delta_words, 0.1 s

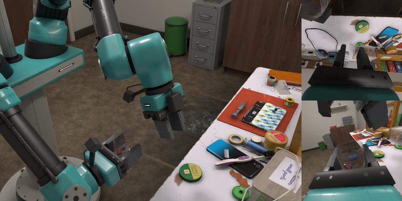R -57 503 575, 71 -17 69, 70 0 -72, 56. L 50 448 568, 29 92 -25, 69 -1 73, 32. Camera 1355, 0 54 84, 100 0 0

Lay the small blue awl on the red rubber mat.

R tipaway 0 close 10 L left 46 up 19 near 1 tipaway 6 cw 9 tipleft 4 close 21
